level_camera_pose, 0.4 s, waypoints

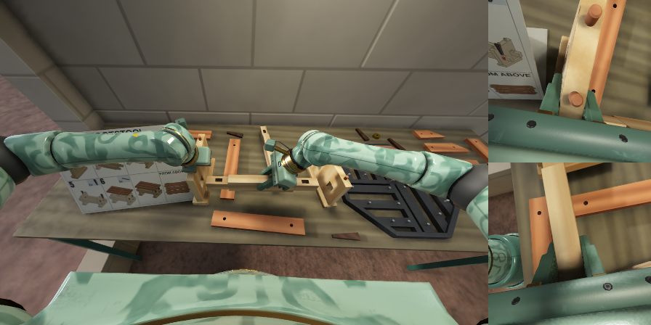R 55 466 275, -59 81 1, 2 0 100, 30. L -150 443 337, 1 89 45, 100 0 -3, 22. Base. Camera 616, 0 80 61, 100 0 0
R514617319441581501502500600030 L463611334501589545600500497022 B500500500

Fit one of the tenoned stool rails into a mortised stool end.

R504616319441581502503500600001 L463610334501589545600500497012
